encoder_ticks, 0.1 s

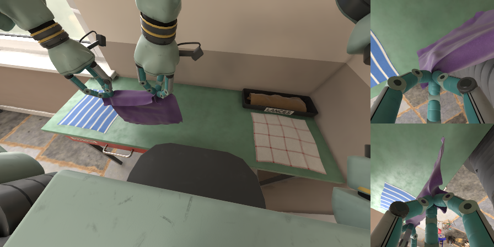R joints 121 1 -88 102 -92 88 79, 353 142 1003, 9 24 -97, -100 6 -8, 0, tips 0 -6 147, 9 5 146, -6 2 147. L joints 117 74 -91 121 -100 118 -73, 351 317 967, 0 -26 -96, 9 -96 26, 0, tips 0 8 147, 9 -4 146, -5 1 144. Torso joints 220. Base. Head 10 56. Camera 94 15 1243, 55 9 -83, 17 -99 0
3428,2064,1047,3210,998,3044,2945,0,0,-6,147,9,5,146,-6,2,147,3380,2886,1014,3420,910,3385,1220,0,0,8,147,9,-4,146,-5,1,144,220,0,0,2048,2161,2684

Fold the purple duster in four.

3393,2071,1016,3212,972,3018,2940,43,0,24,124,-25,-15,113,30,-18,110,3336,2876,1001,3428,892,3335,1244,41,0,-24,124,-26,15,114,27,16,114,220,0,0,2048,2160,2684
